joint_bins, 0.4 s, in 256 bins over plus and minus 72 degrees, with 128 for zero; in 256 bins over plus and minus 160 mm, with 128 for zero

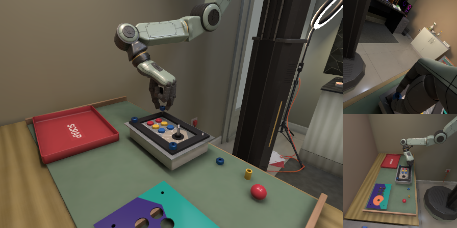R joints -16 33 51 30 -107 -126, 532 220 906, 0 0 -100, -82 58 0, 7, tips 19 37 149, 21 74 151, 8 53 79, -14 50 70. Torso joints 813. Base. Camera 688 860 1166, -26 -87 -41, -96 27 3

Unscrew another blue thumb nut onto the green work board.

128 126 136 130 125 134 0 128 128 128 128 128 128 128 128 128 128 128 128 128 128 128 128
